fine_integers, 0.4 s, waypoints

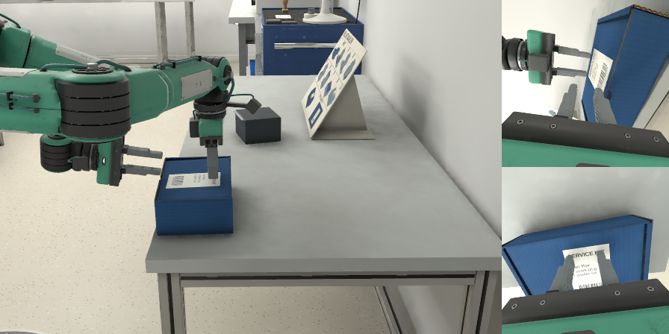R 627 -15 882, 1 0 -100, -1 -100 0, 36. L 505 0 894, 99 -2 -15, -15 0 -99, 27. Base. Camera 648 -1179 1349, 5 93 -37, 100 -6 -1
62735,-1500,88206,-31407,128,-85,3626,50451,-34,89386,-13183,13310,-11477,2726,0,0,0

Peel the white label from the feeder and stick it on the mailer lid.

59064,-1412,87445,-31418,126,-83,3626,49656,6177,91234,-13177,13280,-11495,2726,-4,4,0
